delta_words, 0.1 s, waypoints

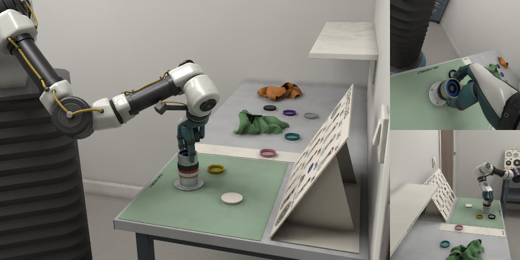R -36 507 1193, 0 100 0, -27 0 96, 48, tips 15 15 124, 24 79 126, 6 77 126, -10 40 64, -21 39 58. Base. Camera 604, -1 34 94, 100 3 0

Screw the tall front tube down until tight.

R left 1 up 1 cw 4 close 15t502523496i499487498m500487496r500500497l500501498 B500501500
